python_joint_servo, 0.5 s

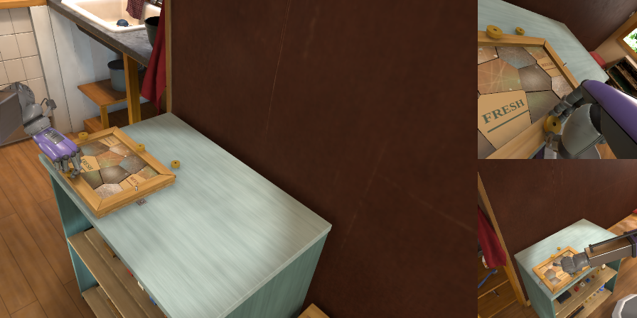R joints -72 76 182 -30 -97 126, 326 539 50, 0 1 -100, 62 -78 -1, 20, tips 14 28 122, 24 64 123, 6 63 123, -8 29 64, -17 31 56. Torso joints 696. Base. Camera 274 -362 719, 46 67 -58, 86 -50 10
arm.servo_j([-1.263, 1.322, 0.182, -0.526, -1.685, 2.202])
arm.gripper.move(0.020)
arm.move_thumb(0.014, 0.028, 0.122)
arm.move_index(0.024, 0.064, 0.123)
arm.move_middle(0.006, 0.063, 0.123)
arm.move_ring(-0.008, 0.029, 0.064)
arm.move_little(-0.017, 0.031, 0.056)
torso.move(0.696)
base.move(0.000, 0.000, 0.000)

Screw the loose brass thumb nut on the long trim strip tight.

arm.servo_j([-1.155, 1.346, 0.247, -0.123, -1.978, 2.943])
arm.gripper.move(0.005)
arm.move_thumb(0.017, 0.041, 0.118)
arm.move_index(0.022, 0.056, 0.121)
arm.move_middle(0.006, 0.058, 0.122)
arm.move_ring(-0.008, 0.029, 0.063)
arm.move_little(-0.017, 0.031, 0.057)
